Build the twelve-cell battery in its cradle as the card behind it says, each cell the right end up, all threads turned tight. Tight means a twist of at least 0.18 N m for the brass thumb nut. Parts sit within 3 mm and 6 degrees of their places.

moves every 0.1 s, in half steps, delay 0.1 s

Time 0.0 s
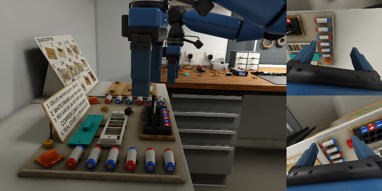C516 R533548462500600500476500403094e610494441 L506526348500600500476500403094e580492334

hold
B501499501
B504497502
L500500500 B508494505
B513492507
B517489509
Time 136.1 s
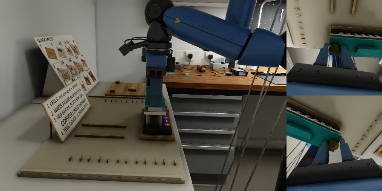C516 R514549441500600499441500580032e588508466 L513549396500600500509500600032e585508366

R500500500500386500500 L500500500500386500500
R500500500500384500500 L500500500500384500500
R500500500500384500500 L500500500498384499500
R500498500500384500500 L500500500498384499500
R500498500500384500500 L500498500499384502500
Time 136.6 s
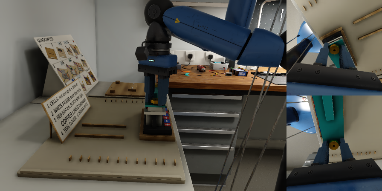C516 R514549441500600500404500474032e588508466 L513549396501600500410501544032e585508366

R500500500500384500500 L500498500499384502500
R500500500500384500500 L500500500500384500500
R502500501500384500500 L500500500500384500500
R500498500500382500500 L500500500500384500500
R500498500500384500500 L502500501500384500500
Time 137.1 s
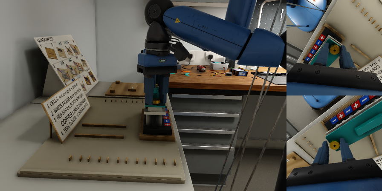C516 R514549441500600500470500405032e588508466 L513549396500600500414500449032e585508366

R500500500500384500500 L500500500500384500500
R500500500500384500500 L500498500500384500500
R500500500500384500500 L500498500500384500500
R500498500500384500500 L500500500500384500500
R502498501500384500500 L500500500500384500500
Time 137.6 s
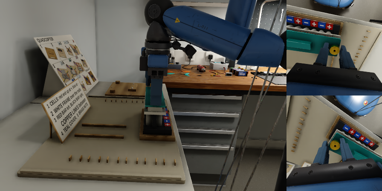C516 R514549441500600500572500431032e588508466 L513549396500600500508500400032e585508366

R502500501500384500500 L500500500500384500500
R500500500500384500500 L500498500500384500500
R500500500500384500500 L501498498499384502500
R500500500500384500500 L500500500499384502500
R501500498500384500500 L502500501500384500500
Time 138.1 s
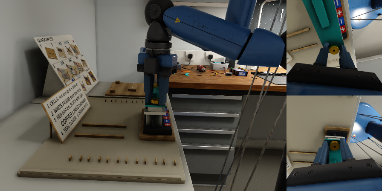C516 R514549441500600500594500534032e588508466 L513549396500600500593500462032e585508366

R500498500500384500500 L502500501500384500500
R500498500500384500500 L500500500500384500500
R500498500500384500500 L500500500500384500500
R500500500500392500485 L500500500500392500486
R500500500500432500500 L500500500500434500500
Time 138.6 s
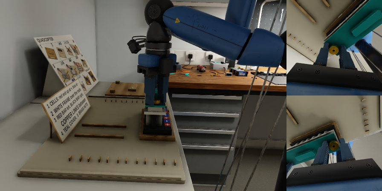C516 R514549441500600500513500599032e588508466 L513549396500600500576500565032e585508366

L500498500500478500500
hold
hold
hold
R501498503502508501500 L502498501500508500500
